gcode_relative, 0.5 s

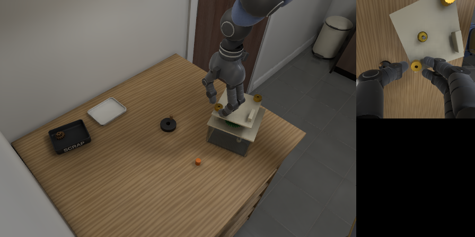R 645 -116 179, 1 1 -100, -98 20 0, 30, tips 0 -27 177, 15 25 178, -15 26 178. Base. Camera 386 428 754, 41 -53 -74, -77 -63 3

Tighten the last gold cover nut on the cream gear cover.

G91 G1 X-0.8 Y2.9 Z0.3 A-0.3 B-0.1 C53.2 S30.0
